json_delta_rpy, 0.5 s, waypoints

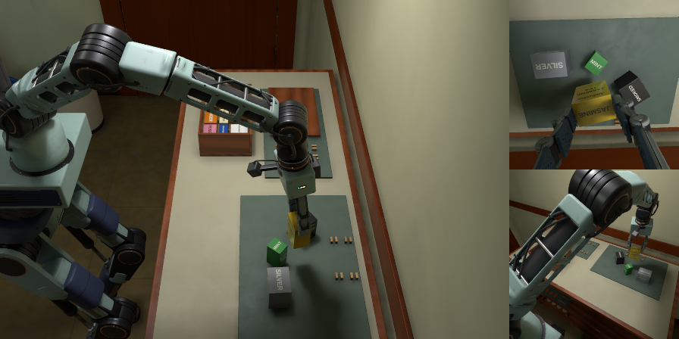R 644 -173 192, 13 2 -99, -23 97 -1, 54. Base. Camera 528 -906 1077, 1 71 -71, 100 -1 1

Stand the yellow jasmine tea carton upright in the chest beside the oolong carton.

{"arm": {"position": {"x": -66.5, "y": 179.7, "z": 8.6}, "rotation": {"roll": 0.3, "pitch": 0.2, "yaw": -4.3}, "grip": 0.31}, "base": {"forward": -0.2, "left": 0.1, "turn_left": 0.0}}
